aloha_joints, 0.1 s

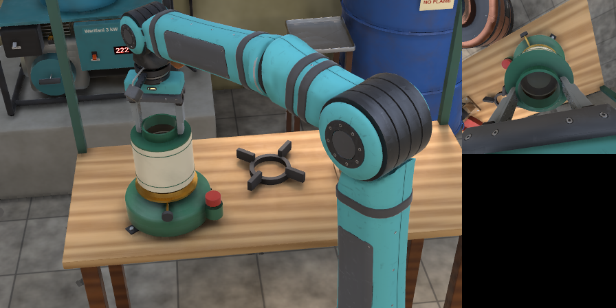R joints -13 -1 103 0 78 47, 626 129 944, 0 0 -100, 57 82 0, 75. Camera -519 509 1799, 71 -34 -62, -45 -89 -4
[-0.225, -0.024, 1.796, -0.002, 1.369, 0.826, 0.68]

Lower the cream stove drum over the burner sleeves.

[-0.225, -0.021, 1.819, -0.003, 1.343, 0.827, 0.59]
